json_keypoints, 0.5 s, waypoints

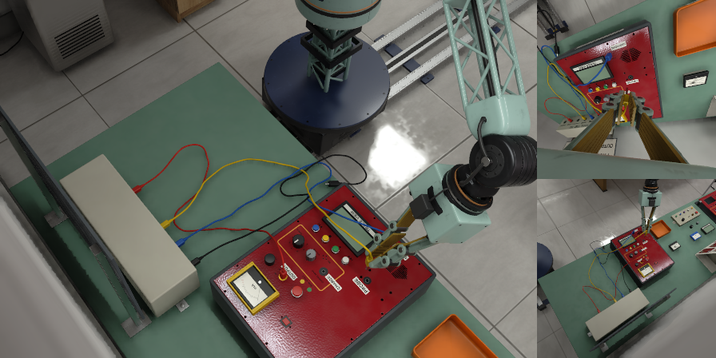R 694 832 213, 42 -21 -88, 44 90 0, 12. Base. Camera 1180 1069 1356, -32 -39 -87, -78 63 1
{"arm": {"points": [643.7, 857.7, 319.2, 687.3, 818.1, 213.5, 701.3, 846.5, 213.3]}, "base": [0.0, 0.0, 0.000]}

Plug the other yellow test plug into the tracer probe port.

{"arm": {"points": [635.3, 867.8, 279.8, 685.6, 833.6, 175.9, 693.9, 851.8, 175.8]}}
